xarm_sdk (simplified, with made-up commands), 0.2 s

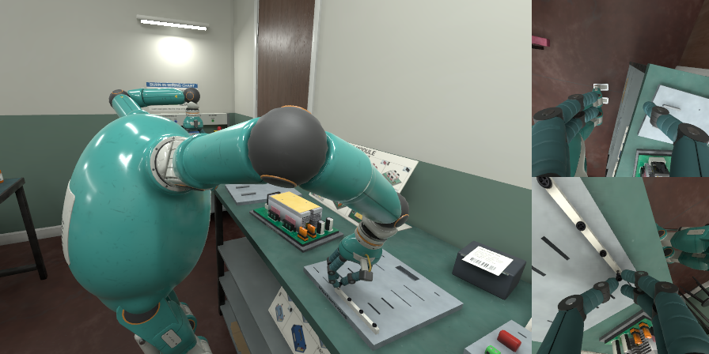R 310 -456 54, 0 35 -94, -78 59 23, 2, tips 0 -11 145, 12 9 147, -12 8 147. L 267 405 219, -1 0 -100, 100 0 -1, 62, tips 0 41 146, 12 -38 146, -12 -38 146. Base. Camera -145 -787 482, 54 78 -31, 83 -56 2
right.set_servo_cartesian([310.3, -456.1, 53.9, 166.4, 15.8, -130.9])
right.set_gripper_position(16)
right.move_thumb(0.0, -11.2, 145.1)
right.move_index(11.5, 9.1, 146.9)
right.move_middle(-11.5, 7.5, 146.7)
left.set_servo_cartesian([267.1, 405.2, 218.5, -179.5, 0.1, 89.7])
left.set_gripper_position(418)
left.move_thumb(0.0, 40.6, 145.5)
left.move_index(11.5, -38.5, 146.5)
left.move_middle(-11.5, -38.5, 146.4)
base.move(0.0, 0.0, 0.0)

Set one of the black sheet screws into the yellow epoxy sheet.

right.set_servo_cartesian([311.1, -453.1, 73.7, 166.3, 15.8, -130.9])
right.set_gripper_position(3)
right.move_thumb(0.0, -10.4, 145.1)
right.move_index(11.5, 7.9, 146.7)
right.move_middle(-11.5, 7.6, 146.6)
left.move_thumb(0.0, 39.9, 145.5)
left.move_index(11.5, -38.8, 146.5)
left.move_middle(-11.5, -39.1, 146.5)
base.move(0.0, 0.1, 0.0)
